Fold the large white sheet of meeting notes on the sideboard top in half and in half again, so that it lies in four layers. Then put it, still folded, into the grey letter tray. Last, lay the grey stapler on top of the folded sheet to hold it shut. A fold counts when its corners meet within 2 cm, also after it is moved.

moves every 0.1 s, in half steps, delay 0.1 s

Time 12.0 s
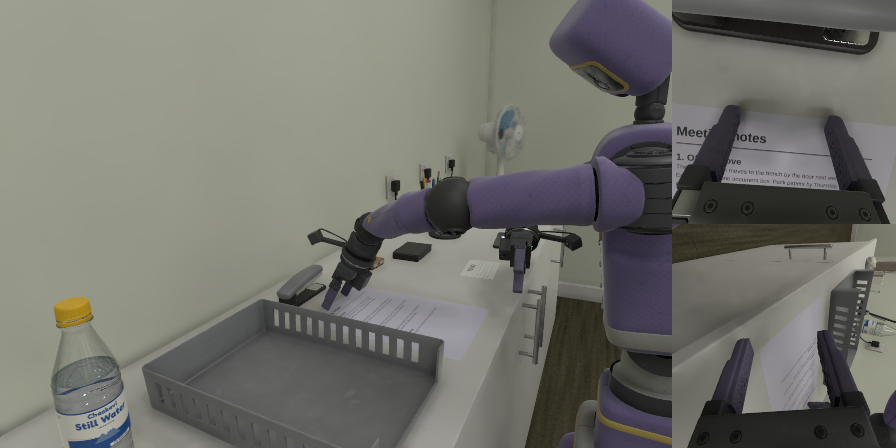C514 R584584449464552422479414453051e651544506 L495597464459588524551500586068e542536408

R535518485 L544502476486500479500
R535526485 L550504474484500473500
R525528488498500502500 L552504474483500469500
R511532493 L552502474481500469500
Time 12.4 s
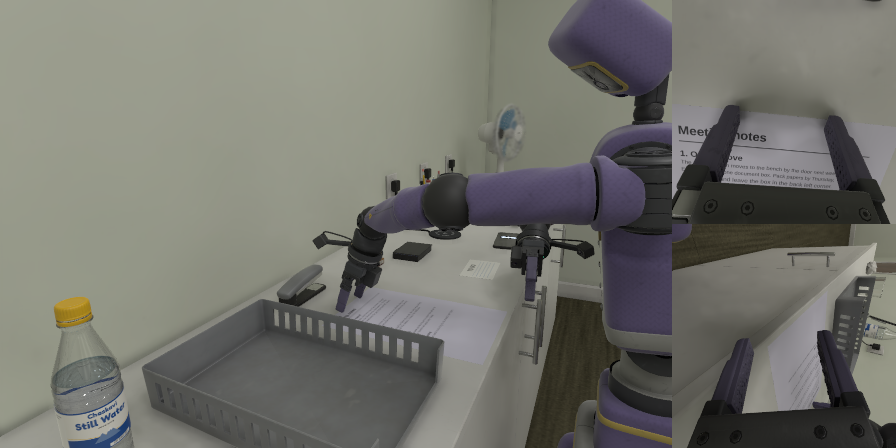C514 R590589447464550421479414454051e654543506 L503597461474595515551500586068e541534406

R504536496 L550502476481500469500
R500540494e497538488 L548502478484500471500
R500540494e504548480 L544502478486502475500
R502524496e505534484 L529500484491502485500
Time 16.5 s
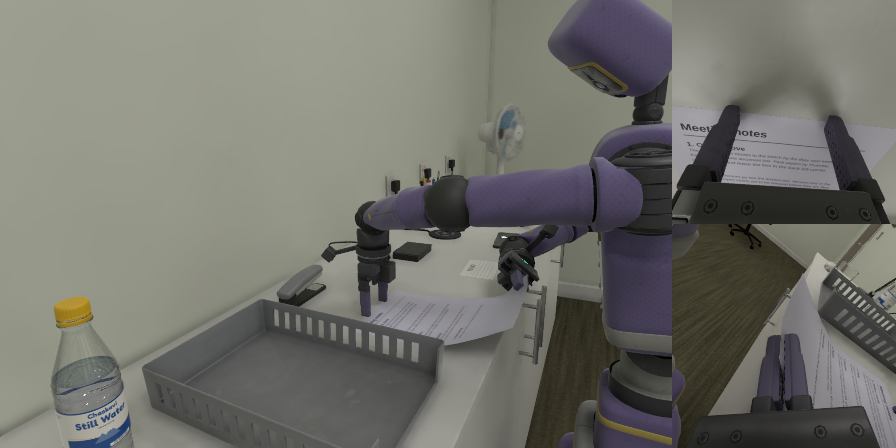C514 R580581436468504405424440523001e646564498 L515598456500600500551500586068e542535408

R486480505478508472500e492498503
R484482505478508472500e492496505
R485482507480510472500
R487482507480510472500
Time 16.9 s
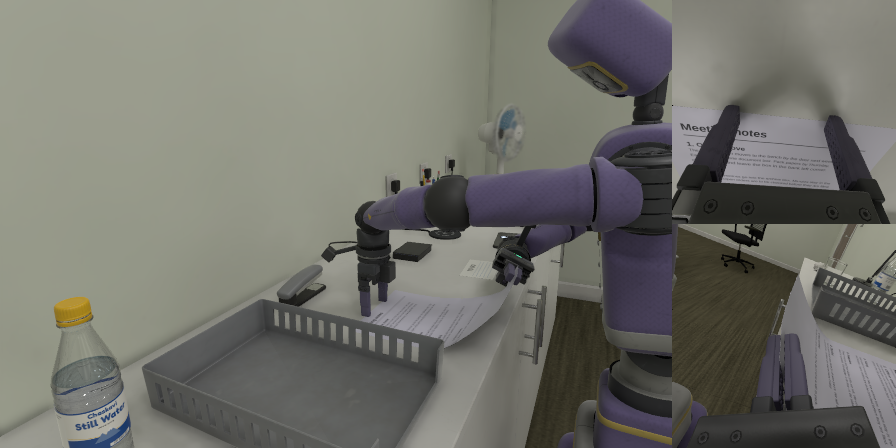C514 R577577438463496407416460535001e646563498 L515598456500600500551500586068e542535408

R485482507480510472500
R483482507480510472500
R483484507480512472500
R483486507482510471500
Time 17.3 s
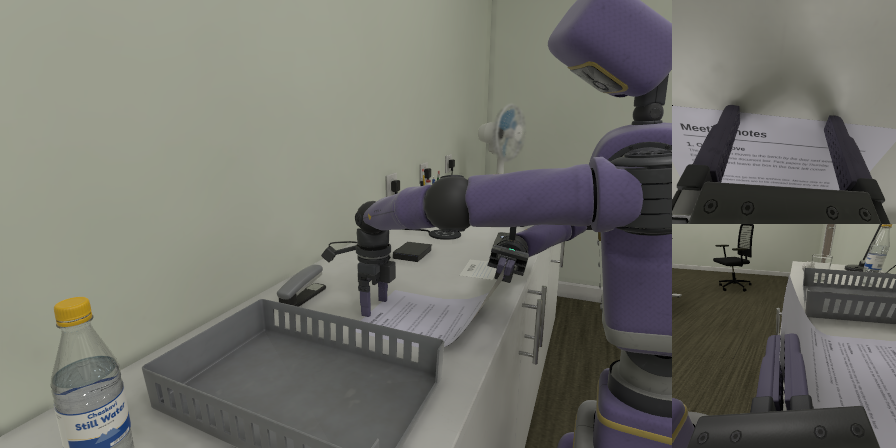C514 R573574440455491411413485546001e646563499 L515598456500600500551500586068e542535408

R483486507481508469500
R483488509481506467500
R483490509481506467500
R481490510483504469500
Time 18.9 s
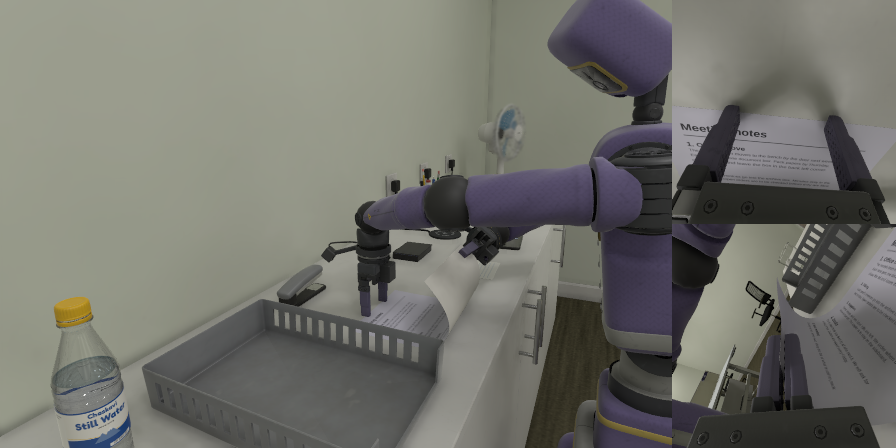C514 R555570450438501421459585534001e636554505 L515598456500600500551500586068e542535408

R485502507483500467500
R487504507483500467500
R489506507483502467500e474482506
R486508505483502469500
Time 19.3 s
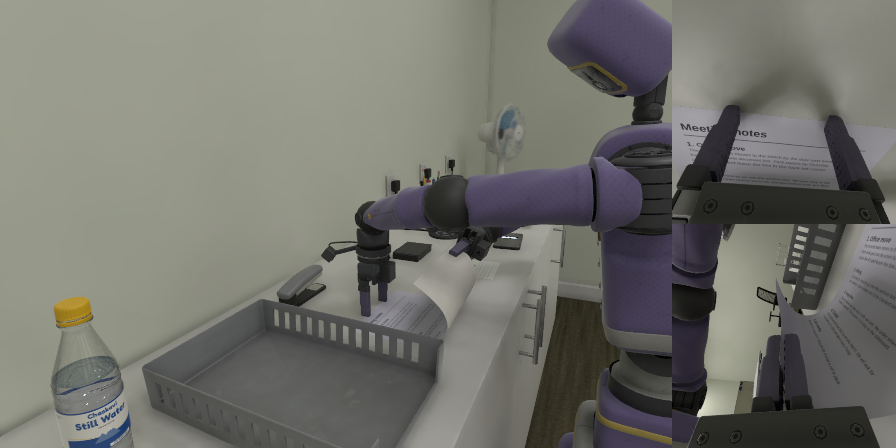C514 R552571452439506421482596522001e632550506 L515598456500600500551500586068e542535408

R483510507486500473500
R479516512488500477500
R469528517493500487500
R462538521496500494500
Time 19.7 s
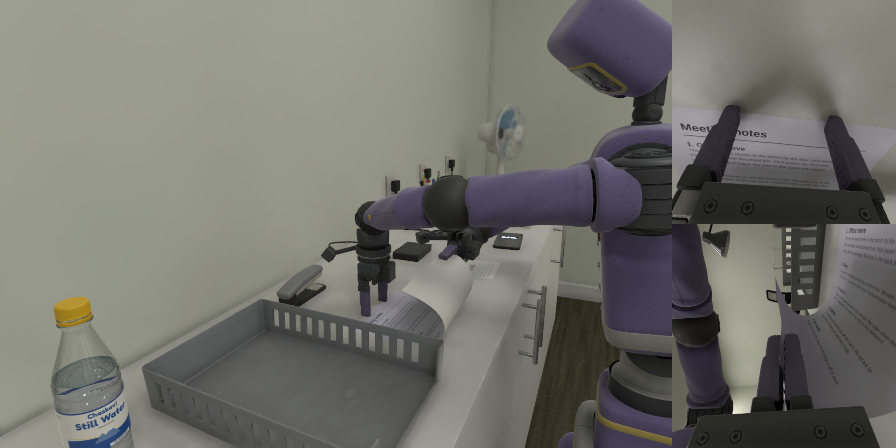C514 R548574455440509421497599513001e628549506 L515598456500600500551500586068e542535408

R458540522
R460536521498502498500
R462530521498502500500
R464522521500500504500
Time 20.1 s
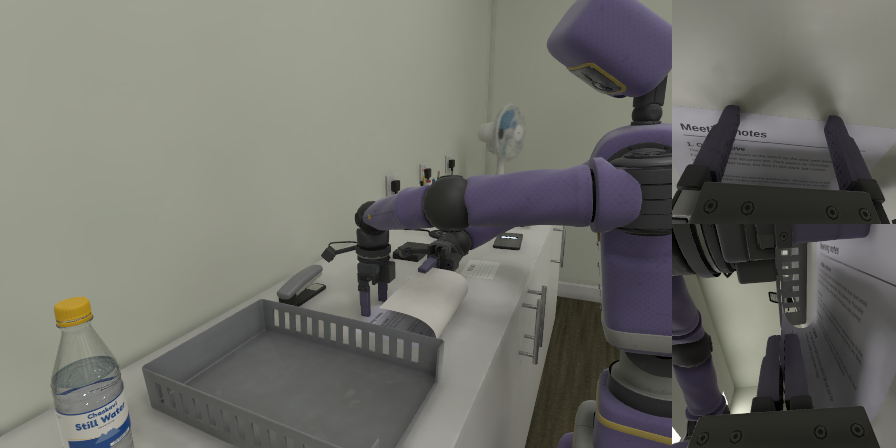C514 R537583461440507420498599510001e617555500 L515598456500600500551500586068e542535408

R465514519502500506500
R469510517
R483504507500502502500
hold
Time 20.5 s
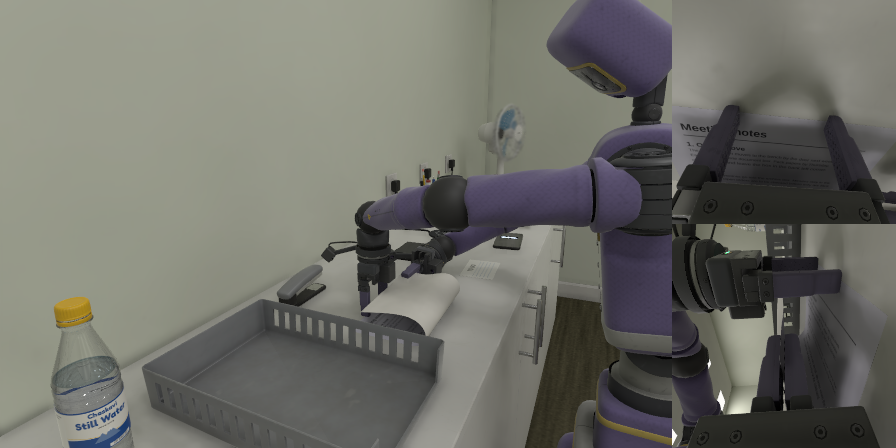C514 R531586465440506420495599511001e609557496 L515598456500600500551500586068e542535408

R502498498
hold
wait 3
R504496496
hold
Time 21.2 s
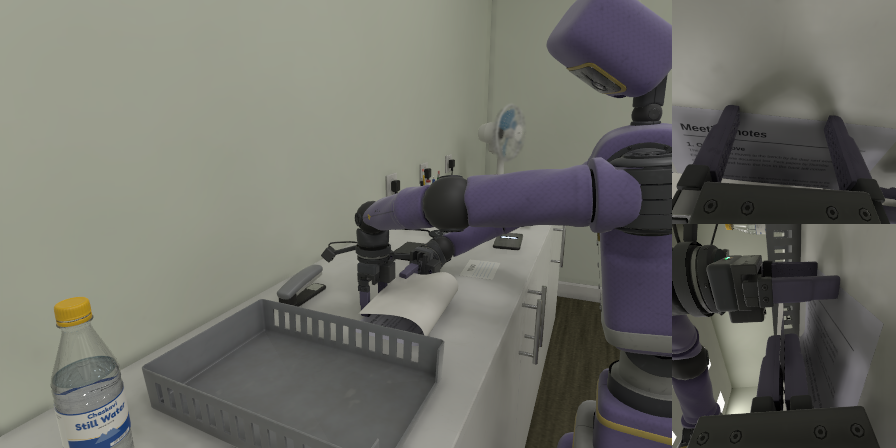C514 R531586465440506420495599511001e609557496 L515598456500600500551500586068e542535408

R504496498
hold
hold
hold
L504484496
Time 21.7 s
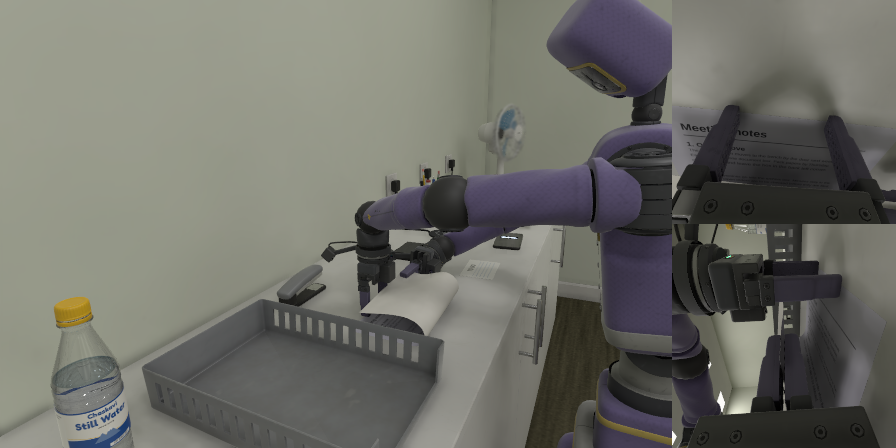C514 R531586465440506420495599511001e610557496 L515598456500600500551500586068e542535408

L502464496e500478504
L494436500
L494416502
L511410493500502500500
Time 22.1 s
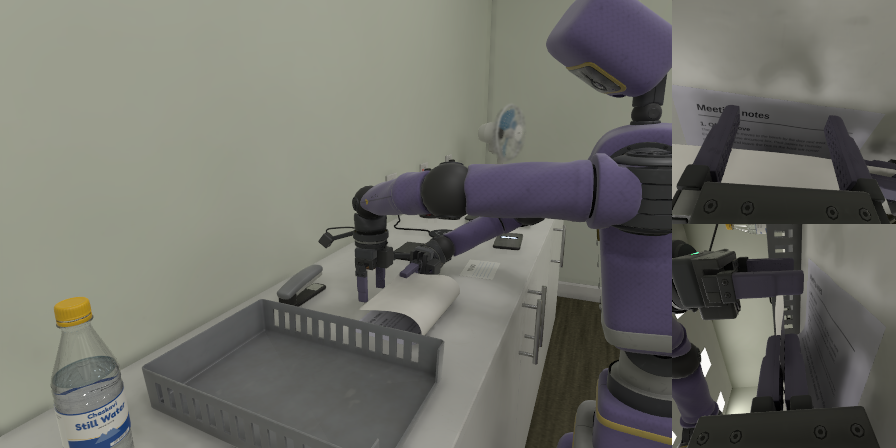C514 R531586465440506420495599511001e610557496 L514586457500600500551500586068e541528408

L530420479
R500498498 L553452465e484458449
R496498500 L570484454e485470443
R494498500 L582500449e487482445
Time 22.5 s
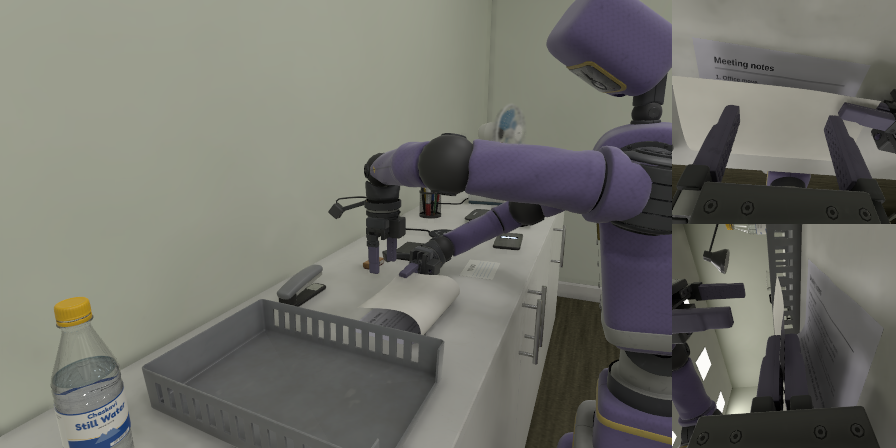C514 R530586465440506420495599511001e609557495 L524574450499600500552500586068e538518396

R494498500 L584506449e492488451
R494496500 L571510456
R496496500 L555520465
R498498500 L540538475
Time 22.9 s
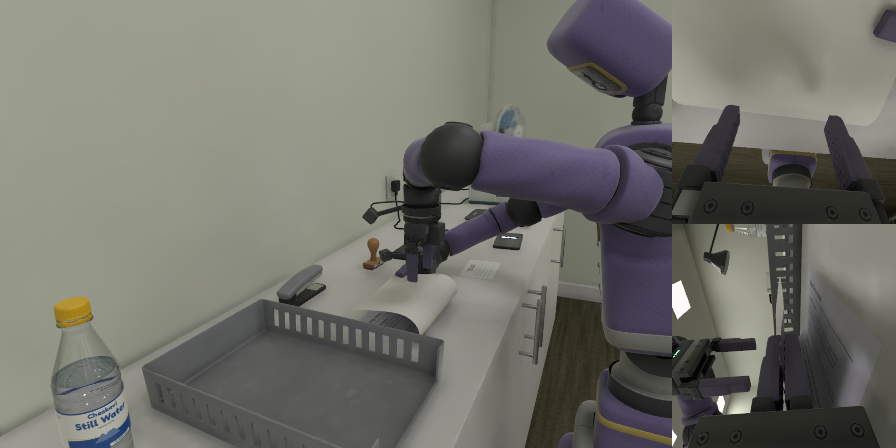C514 R528586466440506420495599511001e606557494 L538577441500600500552500586068e536516387

L529550482
L517546491
R504498498502500500500 L508536495
R500506502505500494500 L504532498
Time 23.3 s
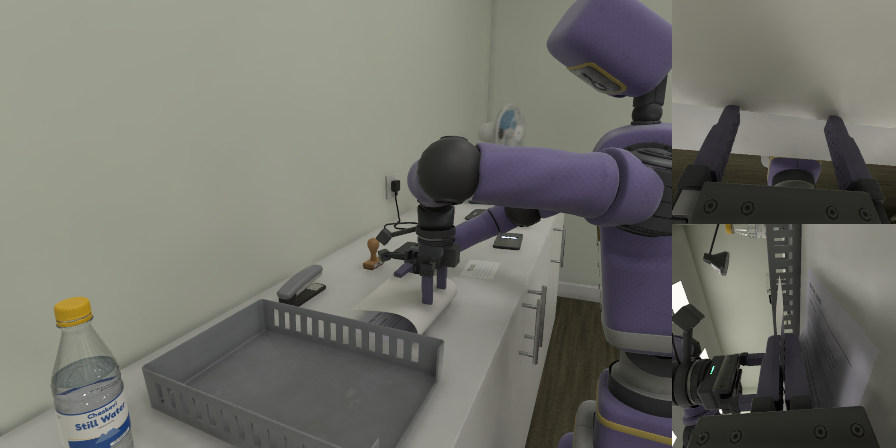C514 R528586466440506420495599511001e606557493 L542586439500600500552500586068e536520386

R496514504509502487500 L504530498
R496518502510502481500 L502530498
R498520500512502479500 L502530498
R500520500512500479500 L504530498e501512512
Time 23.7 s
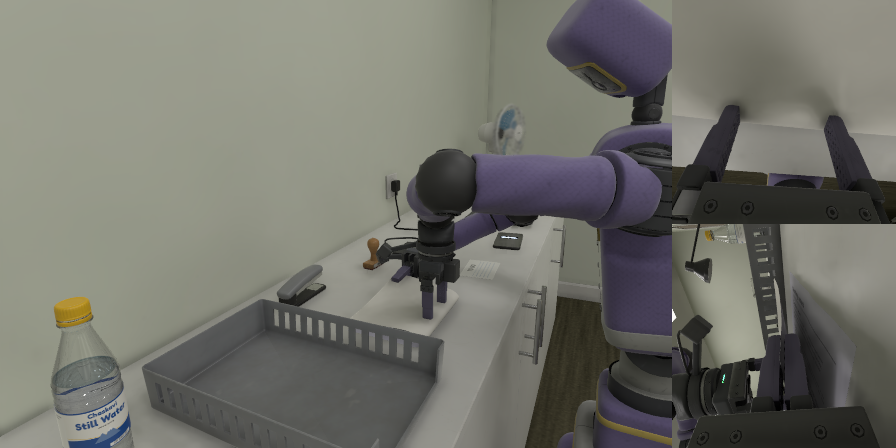C514 R527590467440517422506598517001e605556493 L542593439500600500552500586068e535524387

R504520500512500481500 L502528498
R506520500517500483500 L502516500
R506520498515500485500
R504512498509500491500
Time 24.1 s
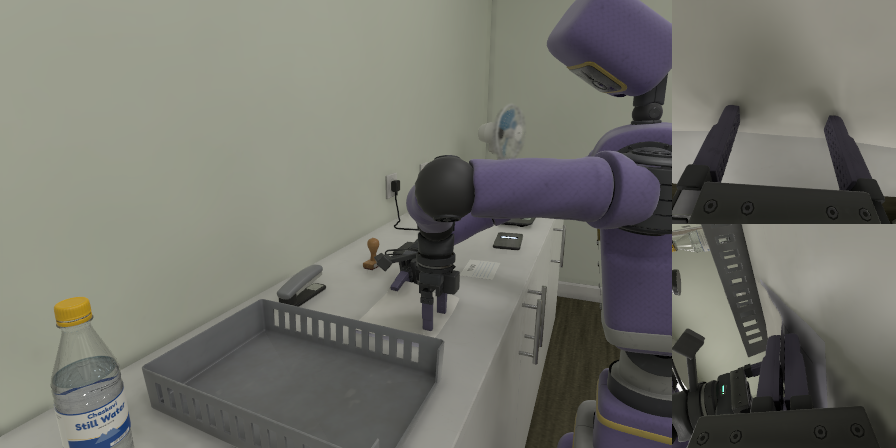C514 R527595467444534424520594528001e603552494 L542598439500600500552500586068e535526389

L502500498
hold
hold
hold
L497482488
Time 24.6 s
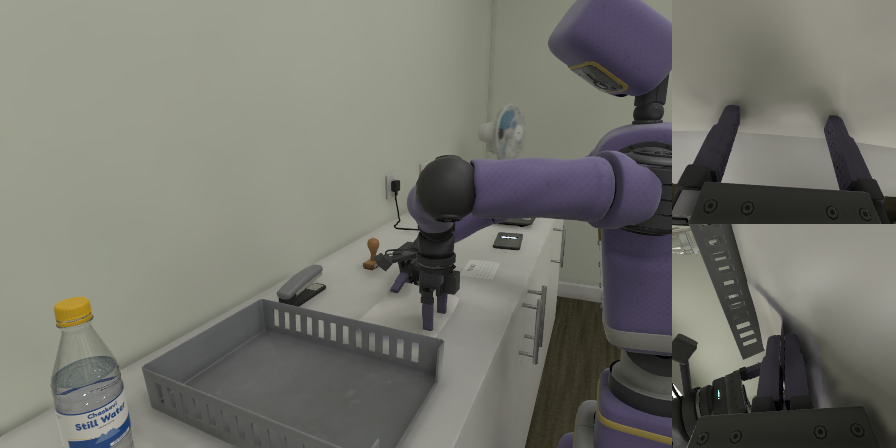C514 R527595467445536425521593529001e602552494 L542598439500600500552500586068e536526389

L492468475
L486472449
L482484431
R504502498502502498500 L488498447
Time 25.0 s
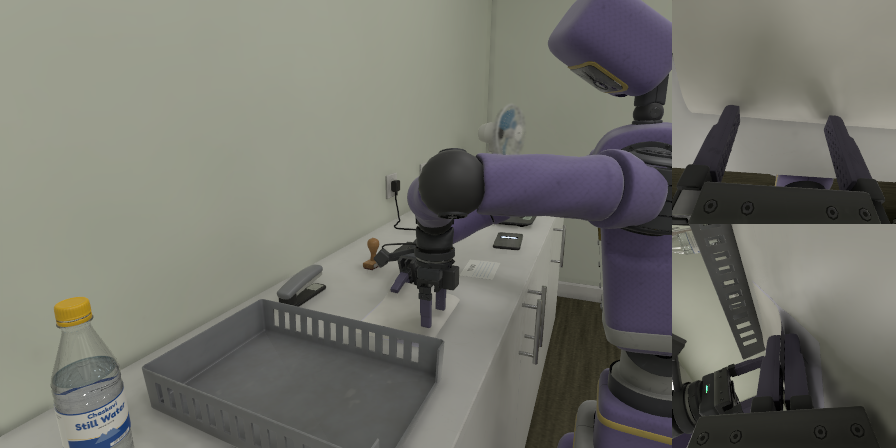C514 R527595467445536425521593529001e602552494 L539593429500600500552500586068e535523378

L494510474
L497522490
L500528494
L502520496
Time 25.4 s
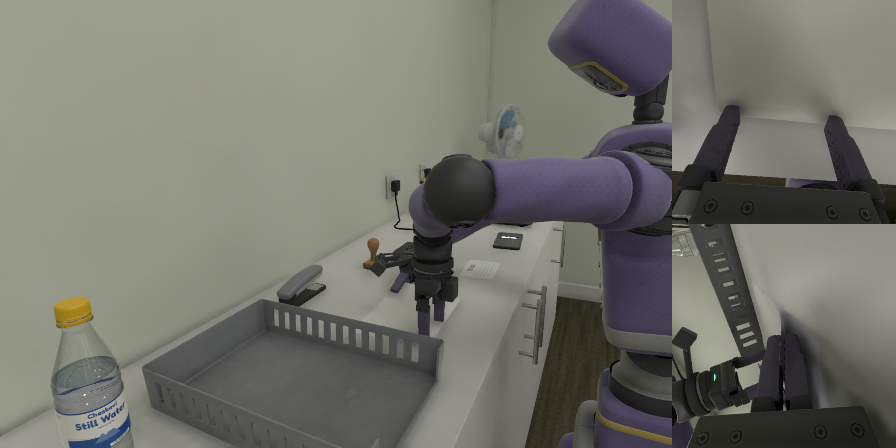C514 R527595467444537426522593529001e602551494 L538597426500600500552500586068e535525375

L502502502
L511484513
L520470528
L534474551e501484556
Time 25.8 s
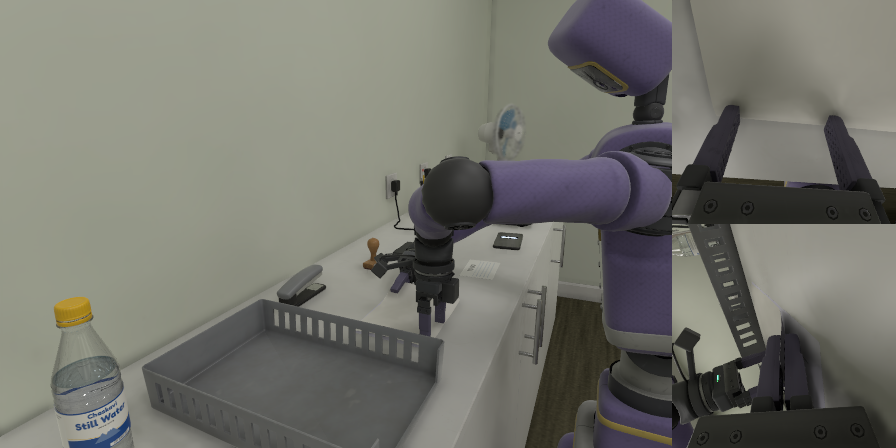C514 R527595467444537426522593530001e602551494 L540595429500600500552500586068e535524378

L546484572
L548492576
R504502498502500500510 L546498568
R504498498502500500507 L534504547
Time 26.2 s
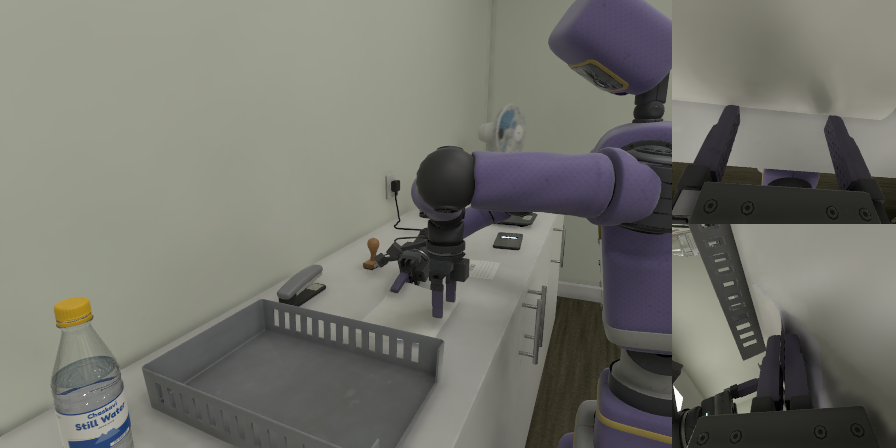C514 R527595467444537426522593529001e602551494 L548593443500600499552500586068e536523391

R504492498500500500514 L520510526
R504492498 L509522513
R506492501504500500500 L505528508
R515486513516500499500 L504518504
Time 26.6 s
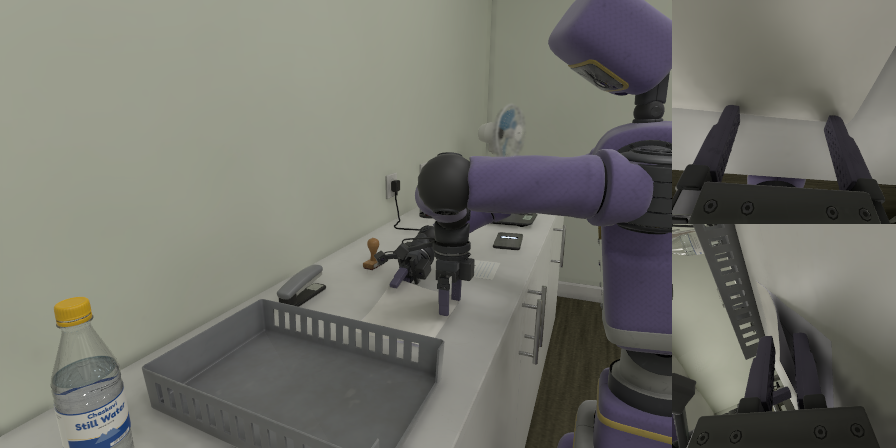C514 R527594468444538426522593530015e603550495 L552597449500600500552500586068e538527400

R524478524528500502500 L504504500
R529476530533502507500
R529476530531502511500
R525474530529502514500 L502498498
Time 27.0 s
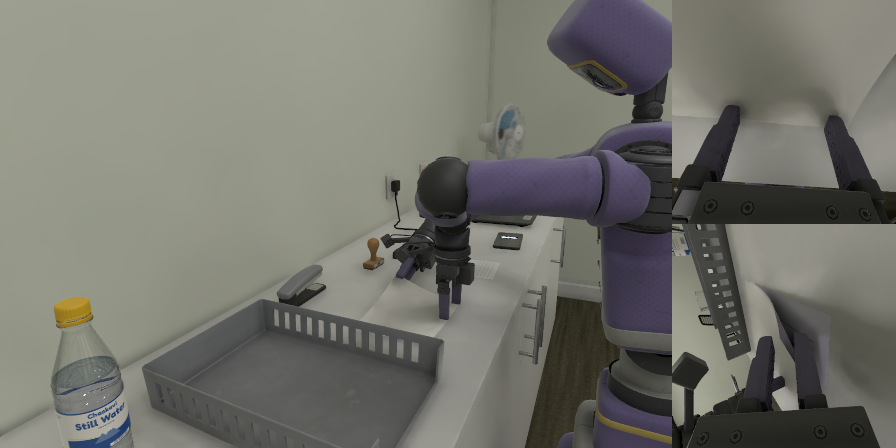C514 R531590473442549435520586548015e609543501 L552598449500600500552500586068e538527400

R524472528528502520500 L502496498500498500500
R530466518519496537500 L504496500500484502500
R539460505510486553500 L506498503500472502500
R542458501507482562500 L506498505500466500500e503498510
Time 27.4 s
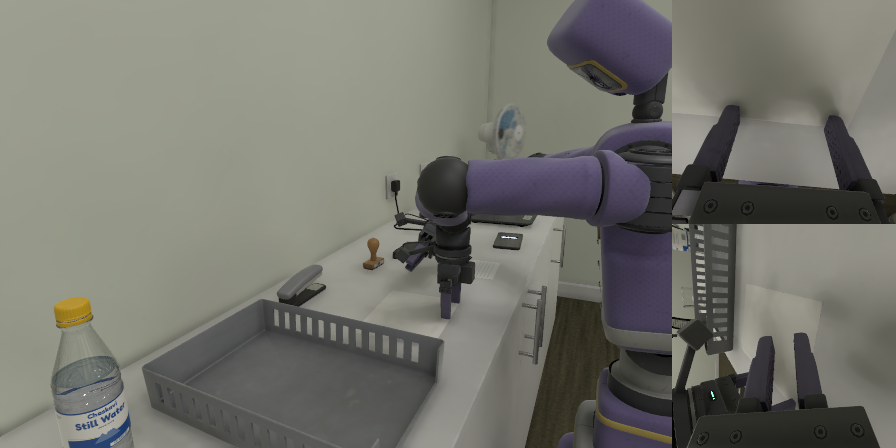C514 R537583479432546443501579562015e620538507 L552597449500600500545500589068e538527400

R540460497505482564503 L504498504500466500500
R537466491507480564500e537546491 L504498504500466500500
R535472485511478561512 L504500504500466500500
R532476479515474559500 L506500503500466500500
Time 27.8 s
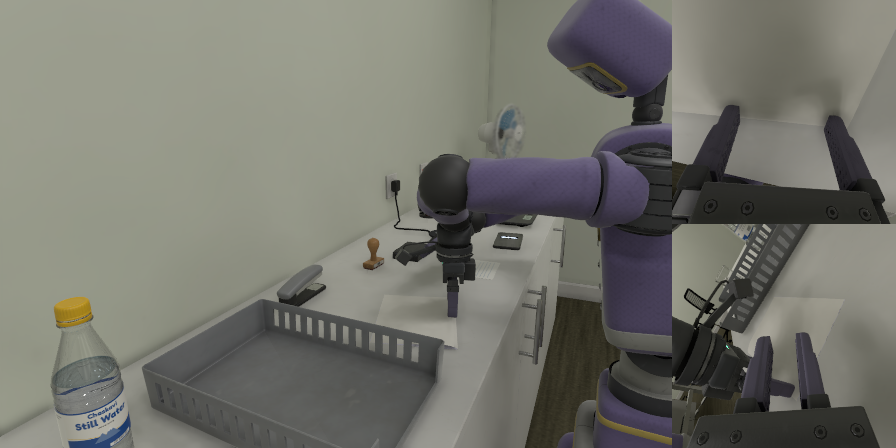C514 R546575478426516434457564564025e633548507 L553597451500600499520501598068e539527402

R534482477521470556509 L506498501502466500500
R534484475523470554500 L504498502502466500500
R534486475523470554509 L504500502500466500500
R536488475523470554500 L504500502500466500500
